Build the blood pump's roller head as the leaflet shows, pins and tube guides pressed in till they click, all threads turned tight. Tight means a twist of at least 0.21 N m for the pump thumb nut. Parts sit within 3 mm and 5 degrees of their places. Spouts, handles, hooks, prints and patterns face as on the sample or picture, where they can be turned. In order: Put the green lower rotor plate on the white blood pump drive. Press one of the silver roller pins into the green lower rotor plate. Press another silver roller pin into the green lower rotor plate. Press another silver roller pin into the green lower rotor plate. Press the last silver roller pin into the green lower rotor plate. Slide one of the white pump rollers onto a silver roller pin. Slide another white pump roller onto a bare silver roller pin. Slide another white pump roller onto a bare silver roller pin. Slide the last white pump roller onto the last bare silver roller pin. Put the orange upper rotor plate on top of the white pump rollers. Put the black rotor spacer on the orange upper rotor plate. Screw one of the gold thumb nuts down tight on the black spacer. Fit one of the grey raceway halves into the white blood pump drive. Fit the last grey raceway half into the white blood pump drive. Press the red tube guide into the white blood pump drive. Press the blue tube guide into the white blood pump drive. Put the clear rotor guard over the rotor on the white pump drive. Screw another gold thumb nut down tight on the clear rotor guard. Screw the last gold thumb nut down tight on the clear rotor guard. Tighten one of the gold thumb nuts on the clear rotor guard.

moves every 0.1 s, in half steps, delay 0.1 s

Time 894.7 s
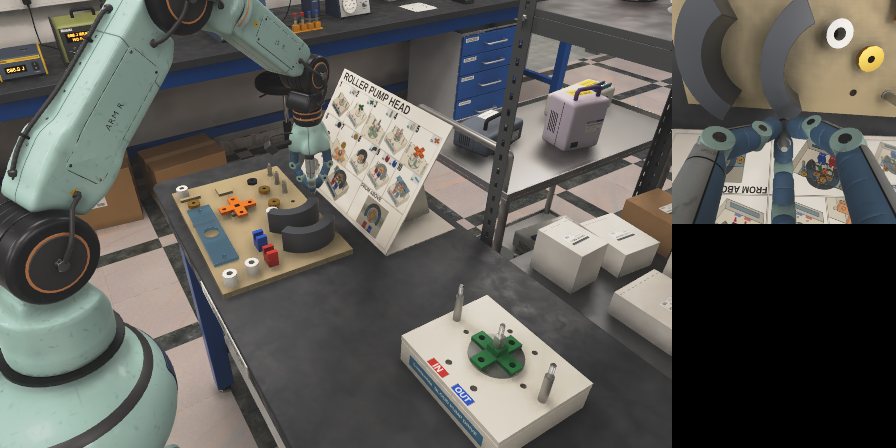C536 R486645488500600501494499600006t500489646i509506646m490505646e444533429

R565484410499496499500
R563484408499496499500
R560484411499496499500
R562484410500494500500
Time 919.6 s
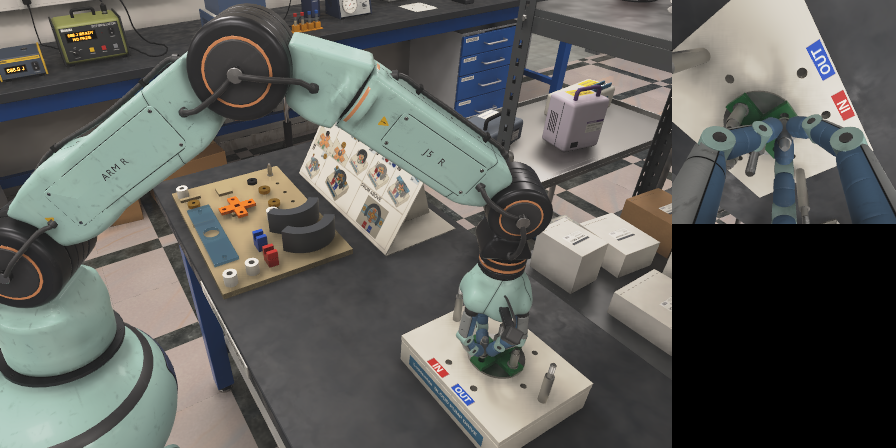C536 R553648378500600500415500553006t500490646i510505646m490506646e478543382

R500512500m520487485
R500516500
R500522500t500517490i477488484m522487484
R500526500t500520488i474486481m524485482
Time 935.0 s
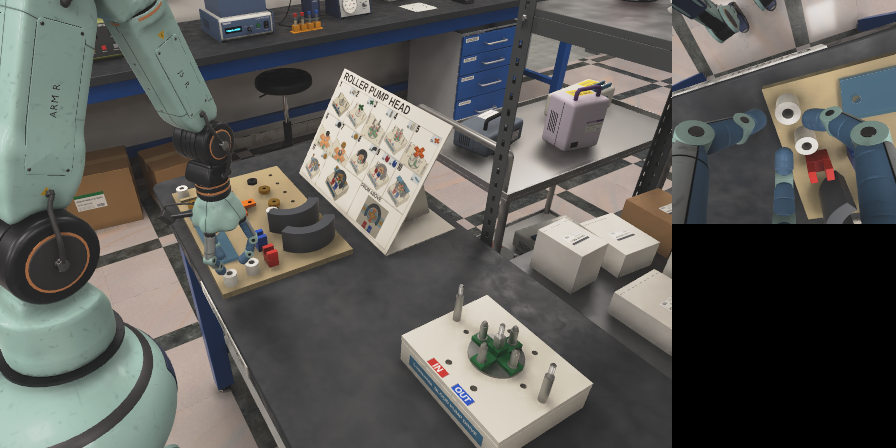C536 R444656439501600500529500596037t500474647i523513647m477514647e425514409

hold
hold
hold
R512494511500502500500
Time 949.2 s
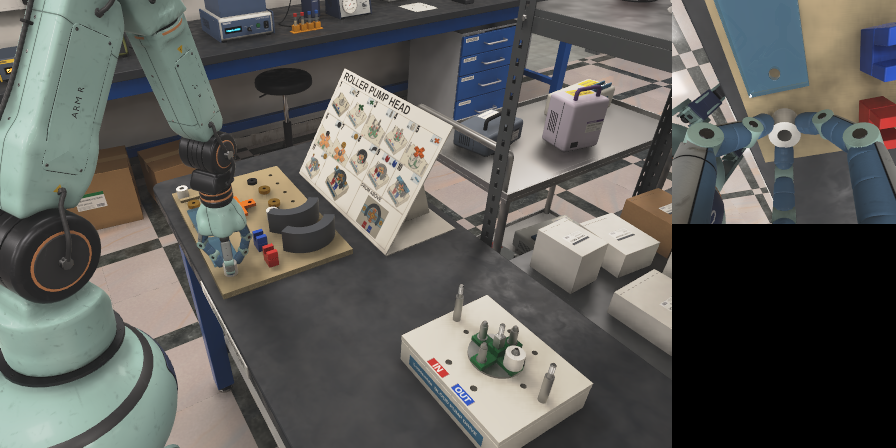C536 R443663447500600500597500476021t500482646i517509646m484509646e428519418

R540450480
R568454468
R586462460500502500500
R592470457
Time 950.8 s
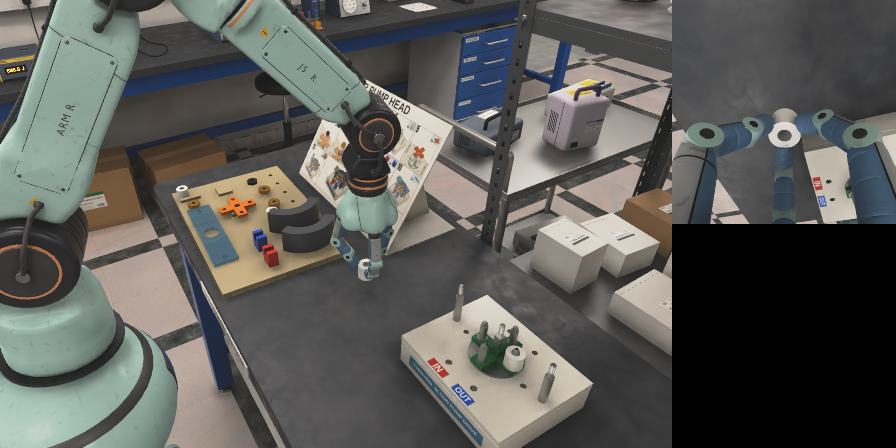C536 R515637412499600501596501473021t500482646i517509646m484509646e451521395

R592478457
R594478454499502499500
R593480455
R593482455
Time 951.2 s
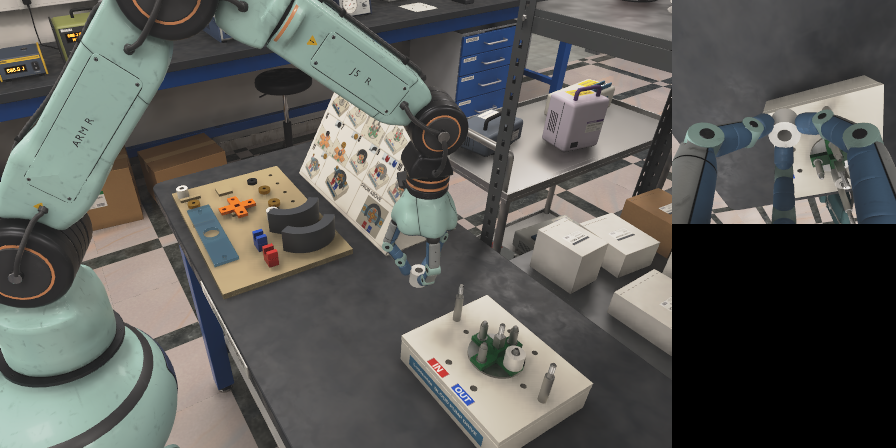C536 R536632402499600500596501472021t500482646i517510646m484509646e463529391

R594486454500502497500
R594494454
R590510456
R581526463
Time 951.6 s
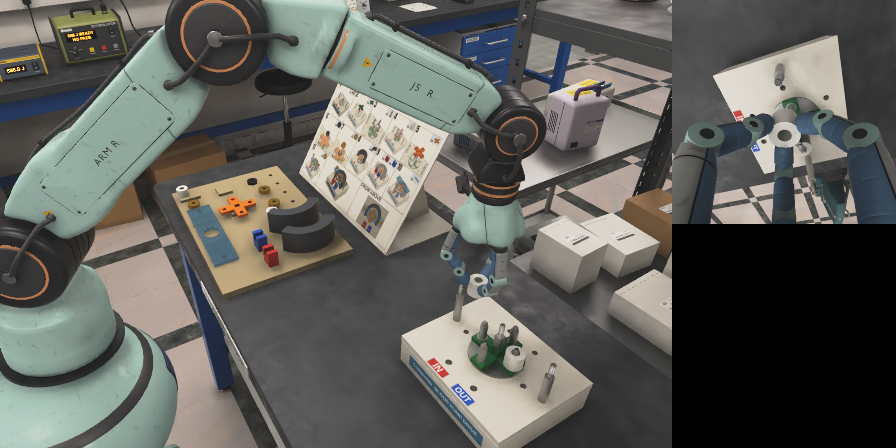C536 R556630392500600500596500471021t500482646i517510646m484509646e476542387

R554540474
R529546486
R510528495
hold
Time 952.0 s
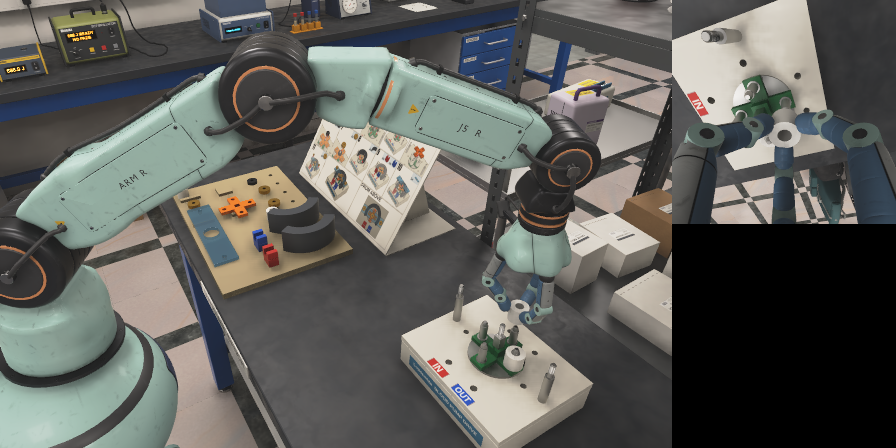C536 R567638387500600500596500471021t500482646i517510646m484509646e483552385

hold
R500500500
hold
R500504500499500501500
R499510501
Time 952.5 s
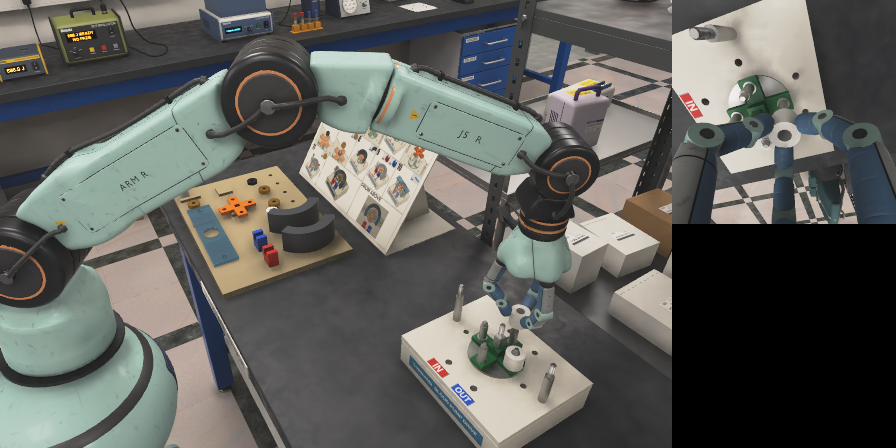C536 R567638386500600500596500471021t500482646i517510646m484509646e483552385

R499514501499500501500
R500514500i485494493m515489491
R500516500
R500518500
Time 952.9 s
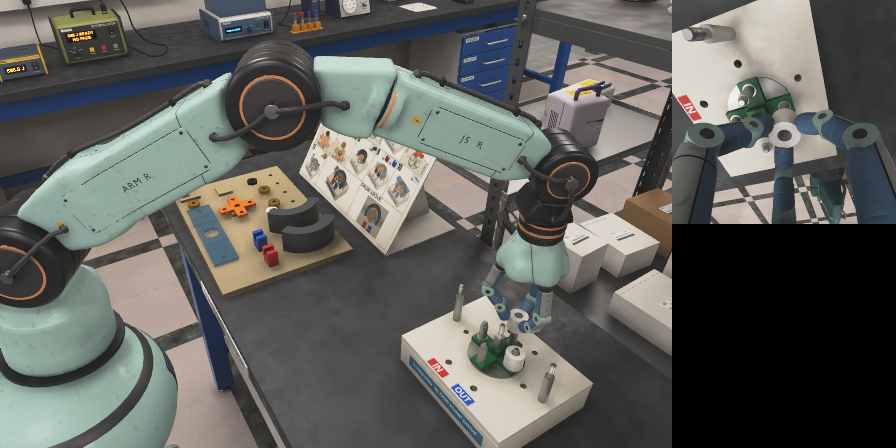C536 R567641387499600499596500471021t500482646i517510646m484509646e484554385

R500520500
R500520500
R500518500
R500516500
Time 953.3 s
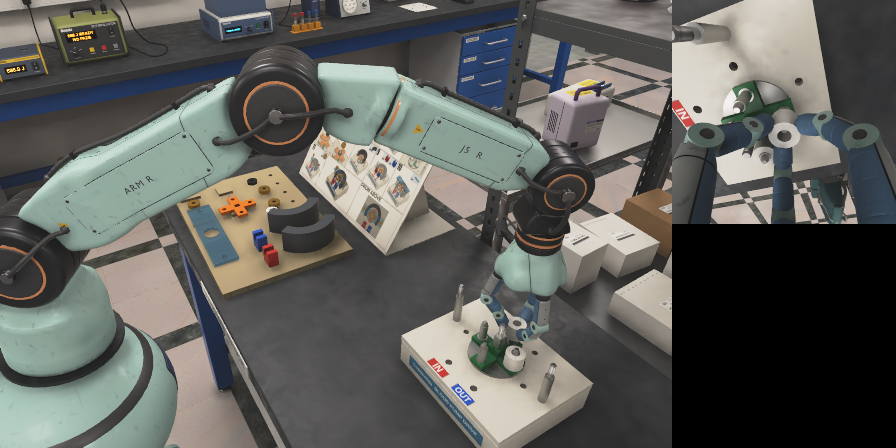C536 R567646386499600499596501471021t500482646i516510646m484508646e485556385

R500512500
R499508501
hold
R500502500i486492493m517491491
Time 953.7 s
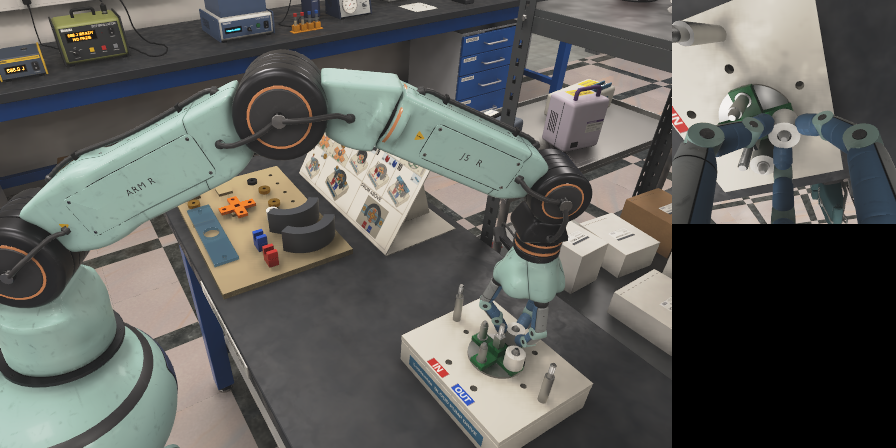C536 R567648387499600499596500471021t500482646i516510646m484508646e485556385

hold
hold
Rt500509496i489494495m513492493
Rt500503499i496498499m504497498
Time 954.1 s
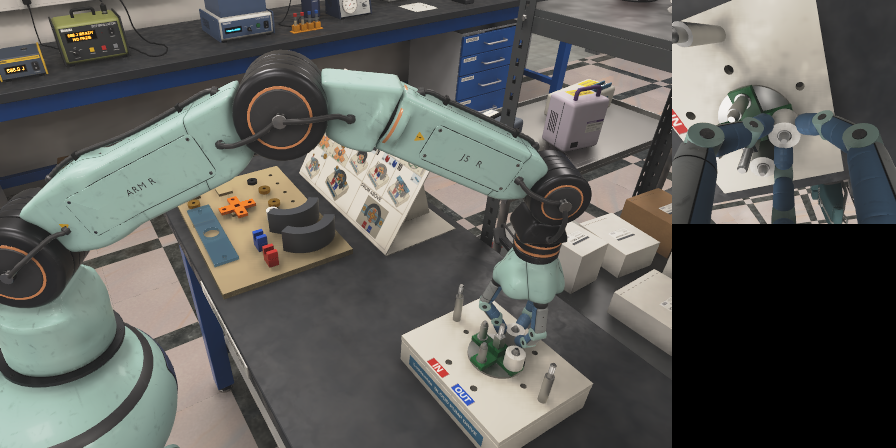C536 R567648387499600499596500471021t500482646i517510646m484509646e486556385

Rt500499500i501501500m499500500
Rt500497500i502502500m497501500
Rt500497500i503502500m498501500
hold
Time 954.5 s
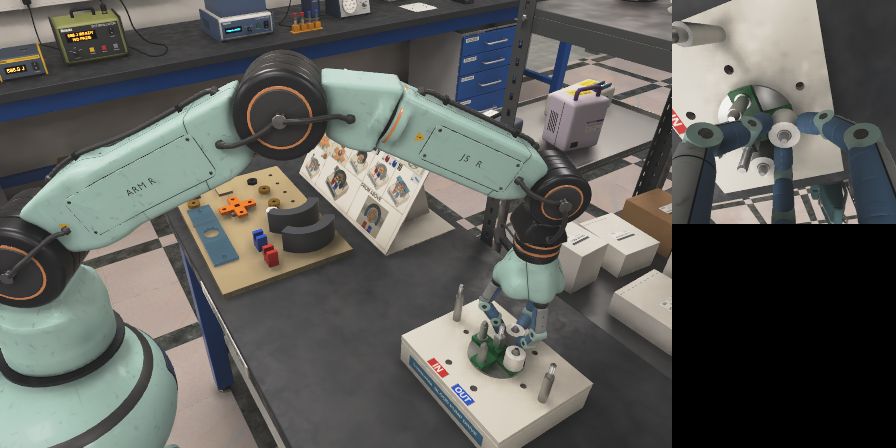C536 R567648387499600499596500471026t500479646i518511646m481510647e486556385

Ri500500499m498501500
Rt500499500i500499500m498502500
Rt500499500i501500500
R500498500t500498500i501500501
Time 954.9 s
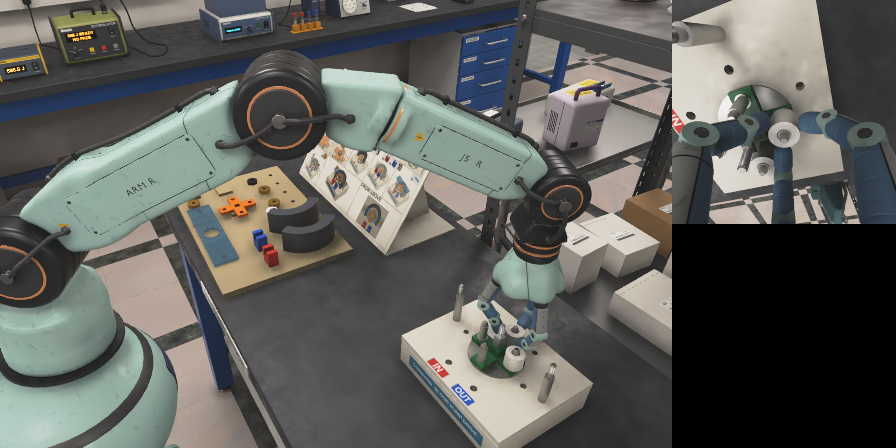C536 R567648387499600499596500471030t500477646i520512646m479511647e486556385

R500494500
R499474501
R493454507
R474442525500502500500
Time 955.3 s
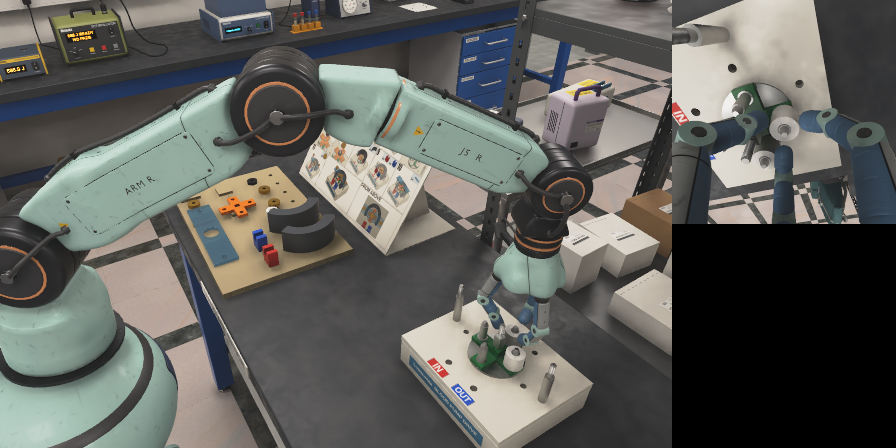C536 R566643387499600499596500471032t500476646i520512647m479512647e484553385

R454442547500504500500
R437458565500506500500
R428476572501510501500t500498500i503501500m498501500
R424492576500514503500
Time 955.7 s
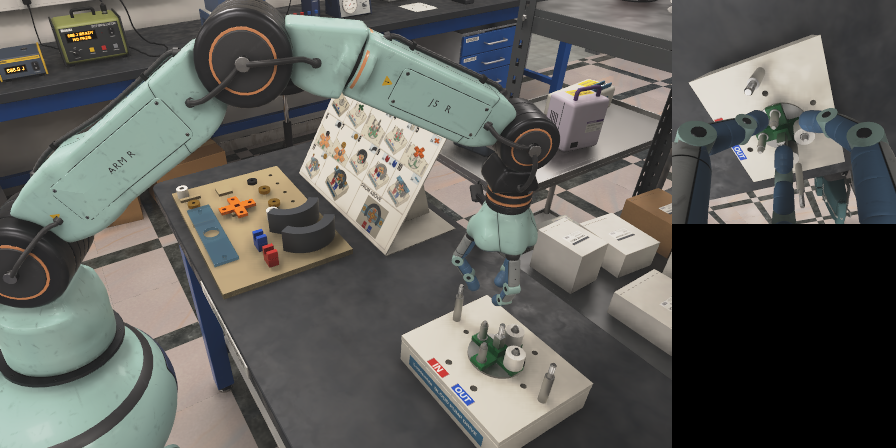C536 R553633400500600499594500467033t500475646i521512647m479512647e473539391

R422502578499514501500t500498500i502501500
R421508579500512500500
R425510575501512501500
R424512576501512501500
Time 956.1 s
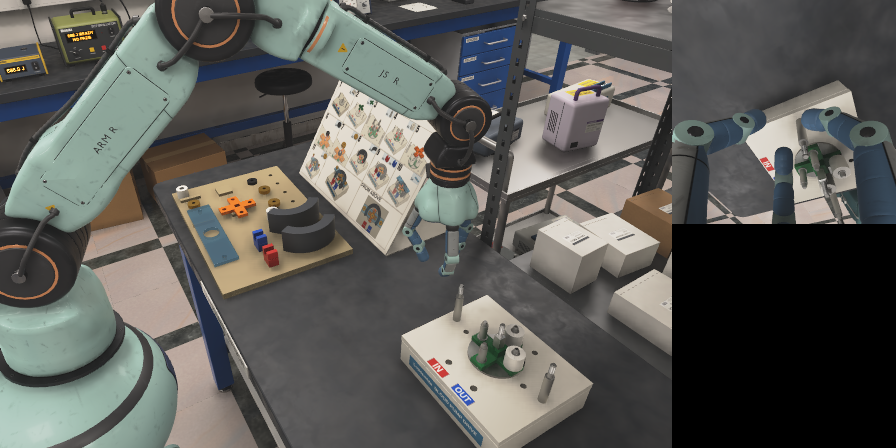C536 R536635417500600499590500457037t500474646i523513647m477513647e463531399

R424512576500512500500
R424510574500512500500
R424510576501514501500
R425512575501514501500
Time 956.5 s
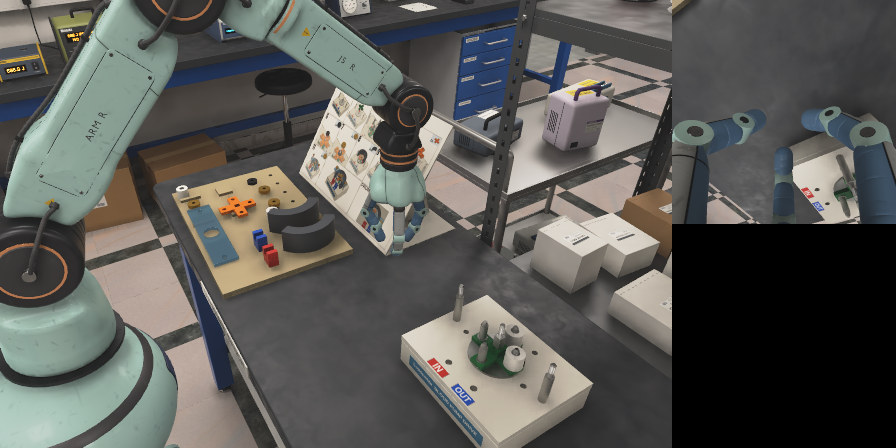C536 R520637434500600499586500449037t500474646i523513647m477513647e454526405

R422514578501512501500
R422512578501512501500
R422512578500512500500
R425512575501512499500
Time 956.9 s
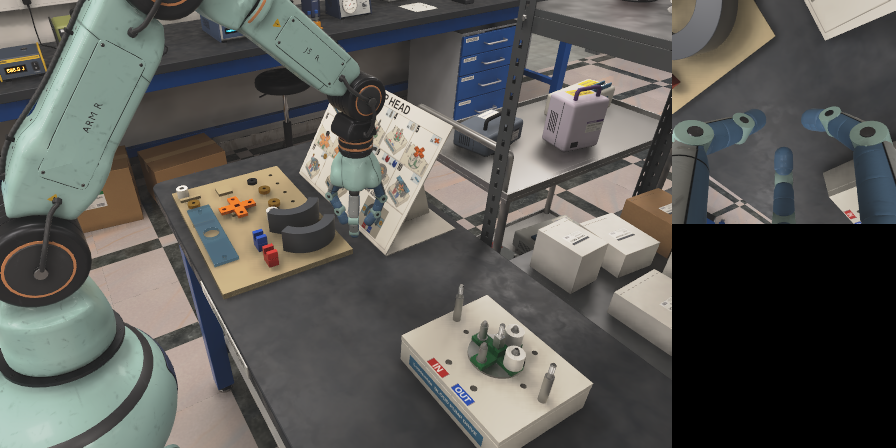C536 R503640451500600499581499441037t500474646i523513647m477513647e447524412

R424512576503512500500
R425512575501512501500
R424512576501514501500
R425512575501514501500
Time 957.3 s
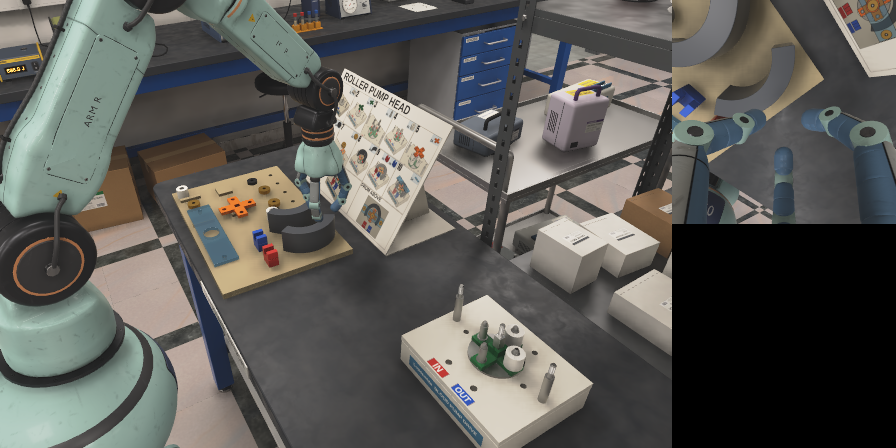C536 R486643468500600500574500433037t500474646i523513647m477513647e441525419

R424512576501512501500
R425516575500512500500
R426518574500512500500
R428526572501510501500
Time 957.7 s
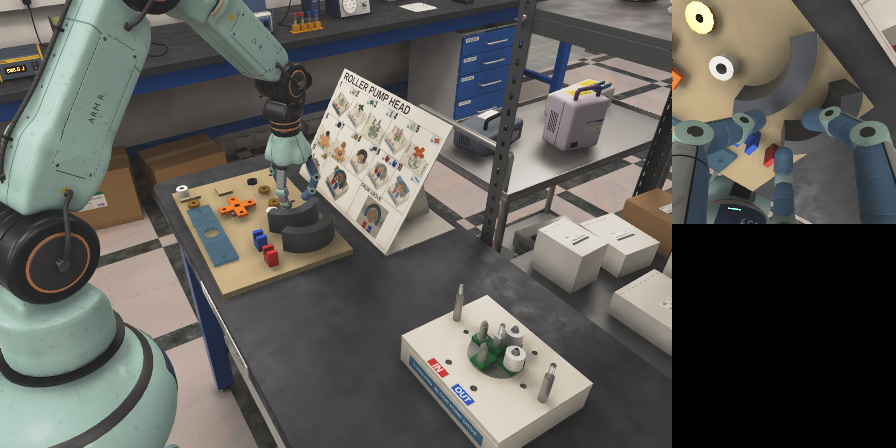C536 R469646485500600499568499426037t500474646i523513647m477513647e435528428

R436536563503508500500
R455544546
R474542525
R490526510
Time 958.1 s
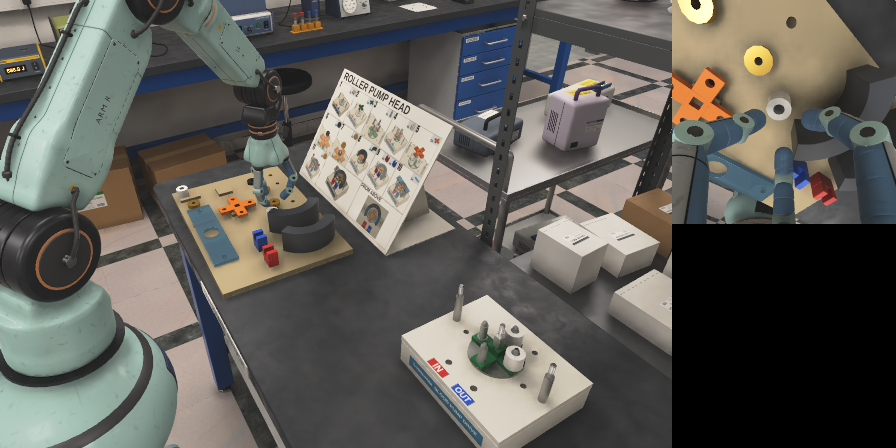C536 R459655495501600500565499424037t500474646i523513647m477513647e433533437

hold
R500500500
hold
R500502500
R501514499
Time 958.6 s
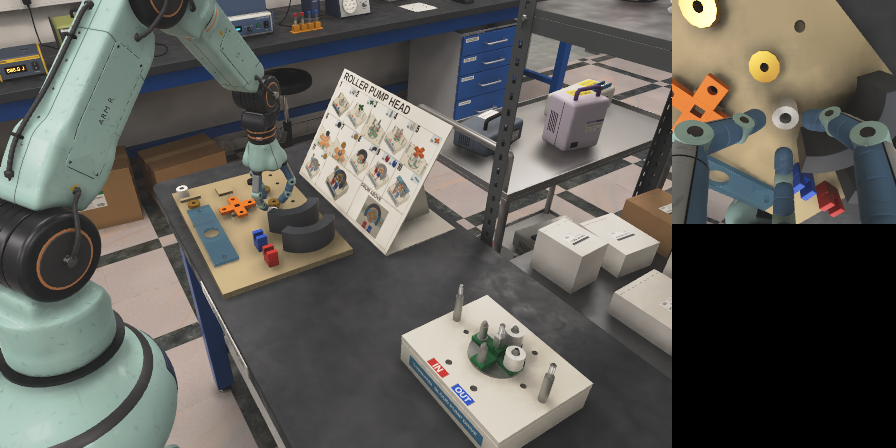C536 R458656495500600500565500424037t500474646i523513647m477513647e433534438

R501528499t500505500i495497500m505497500
R503534500
R501528501t500505500m505497500
R500516500t500505500i495497500m505497500
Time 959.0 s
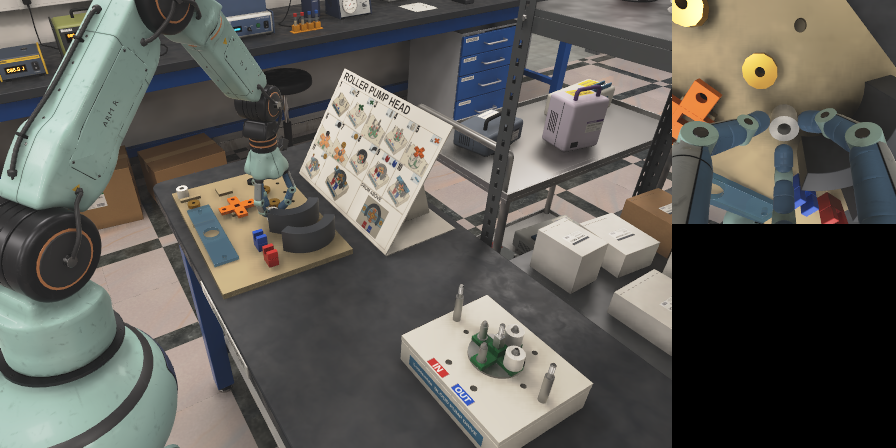C536 R459663495500600500565500424027t500478646i519511647m481510647e434537440

R500506500t500505500i495497500m505497500
Rt500501500i499500500m501499500
Rt500504498i493496496m507496496
Rt500509495i487493492m513493492
Rt500513493i483490490m517490490
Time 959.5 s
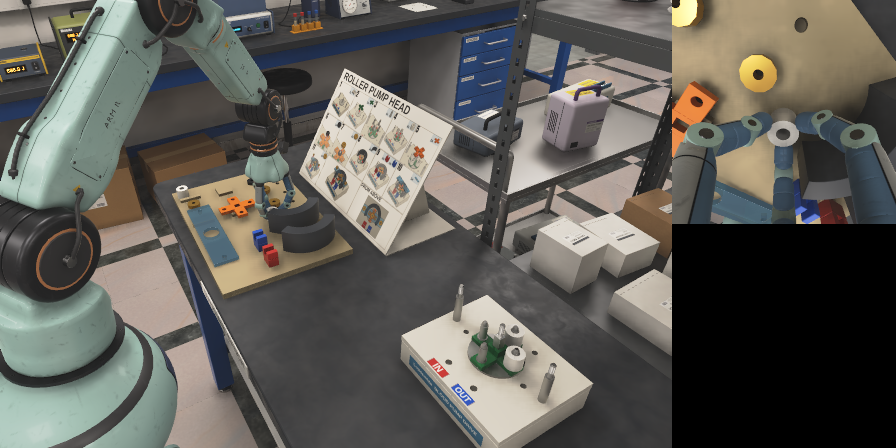C536 R459663495500600500565500424023t500480647i517509647m483509647e434538441

R500496500t500513494m516491491
R501474499i485491492
R503450497
R509428487499502501500
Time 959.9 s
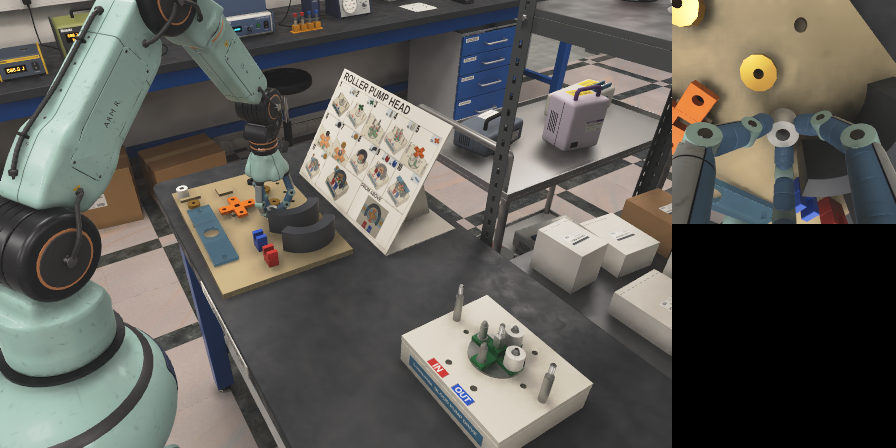C536 R459660495500600500565500424021t500481646i516509646m484509646e433535438

R522418474499506501500
R541430450500510500500
R555456431500516500500
R565478421500520500500
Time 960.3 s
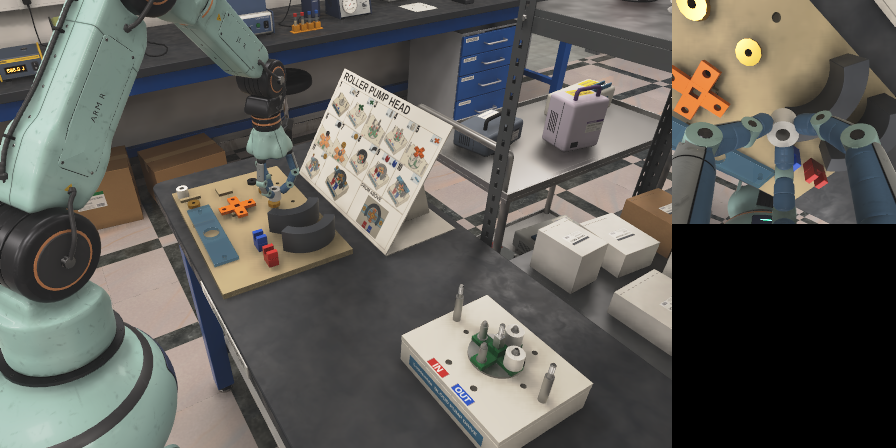C536 R465645487500600501560500420021t500481646i516509646m484509646e434526427

R568490418499520499500
R568494415497518500500
R566494417499518501500
R568494415500520500500m515490492
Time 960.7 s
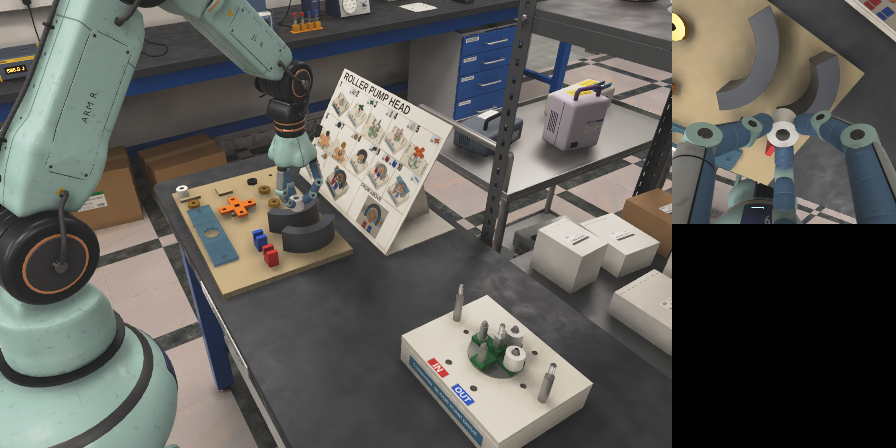C536 R480642469500600500548501412021t500481646i516509646m484509646e438523417

R569492417499520499500
R569492417499518499500
R569494417499518499500
R568494415499520499500
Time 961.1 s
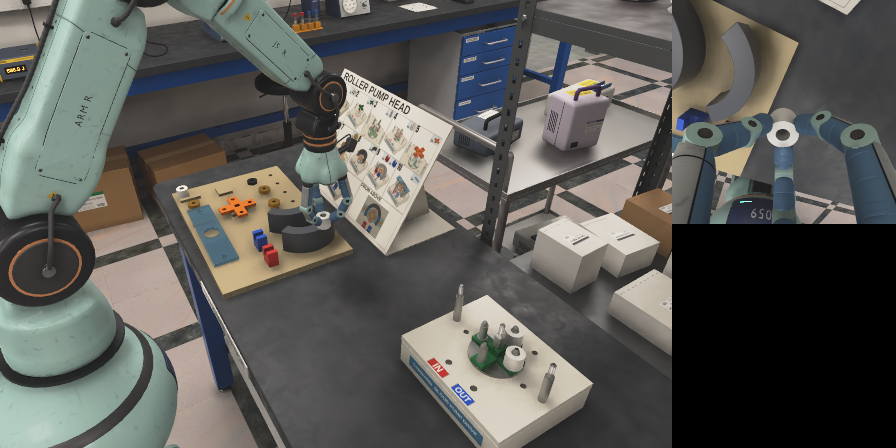C536 R495640451500600501535501406021t500481646i516509646m484509646e443521410

R568492415499520499500
R568492418499518499500
R569494417499518499500
R568494418499520501500
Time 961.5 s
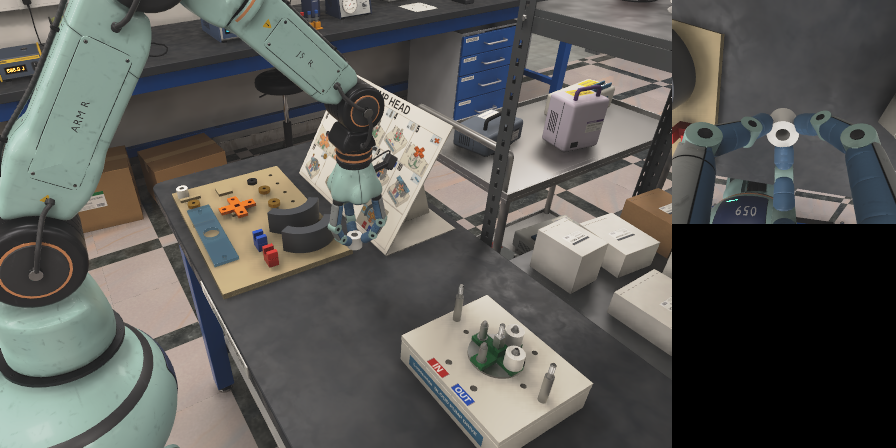C536 R510639432500600501520501402021t500481646i516509646m484509646e449522403

R565494418499520501500
R568494418499518499500i486490492m514489492
R568494418499518499500
R569494417499520499500
